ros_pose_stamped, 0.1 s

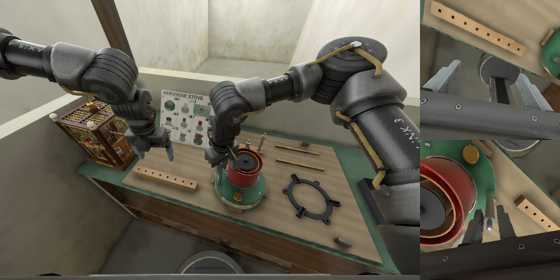R 435 -42 196, 0 -1 -100, -57 82 -1, 23. L 440 189 260, 0 0 -100, -8 -100 0, 97. Base. Head 0 45. Camera 131 0 652, 70 0 -71, 0 -100 0
right_pose: {position: {x: 0.4345, y: -0.0418, z: 0.1957}, orientation: {x: 0.300, y: -0.954, z: 0.004, w: 0.001}}
right_gripper: {position: 0.0230}
left_pose: {position: {x: 0.4402, y: 0.1892, z: 0.2604}, orientation: {x: 0.999, y: -0.041, z: -0.001, w: 0.001}}
left_gripper: {position: 0.0967}
base: {forward: 0.0000, left: 0.0000, turn_left: 0.000}
head: {pan: -0.002, tilt: 0.789}

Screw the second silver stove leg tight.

right_pose: {position: {x: 0.4347, y: -0.0417, z: 0.1955}, orientation: {x: 0.341, y: -0.940, z: 0.004, w: 0.001}}
left_pose: {position: {x: 0.4403, y: 0.1891, z: 0.2603}, orientation: {x: 0.999, y: -0.041, z: -0.001, w: 0.001}}
